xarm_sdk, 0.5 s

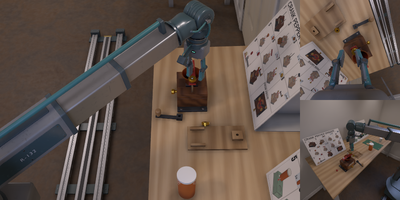R 528 -615 185, -4 2 -100, 50 87 0, 32. Camera -441 -549 1096, 68 7 -73, 3 -100 -7
arm.set_servo_cartesian([527.7, -614.7, 184.8, 179.9, -2.7, 150.2])
arm.set_gripper_position(285)

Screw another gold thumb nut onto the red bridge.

arm.set_servo_cartesian([472.7, -642.2, 133.4, 180.0, -8.3, 172.3])
arm.set_gripper_position(287)
